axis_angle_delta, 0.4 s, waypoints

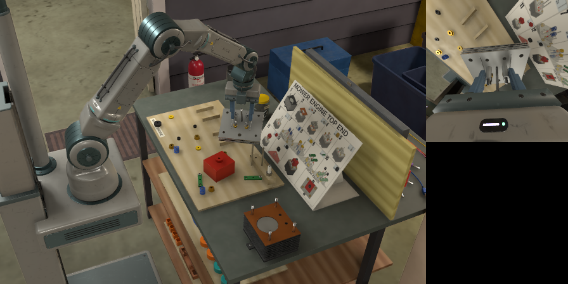R 591 91 927, 1 0 -100, 85 -53 0, 51. Base. Camera -26 -1170 1926, 29 73 -62, 93 -38 0

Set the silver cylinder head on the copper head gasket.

position: -1.9 -13.8 1.2; rotation: -0.01 0.01 -1.00 27.2; gripper: 4.1
base: 0.0 0.0 0.0
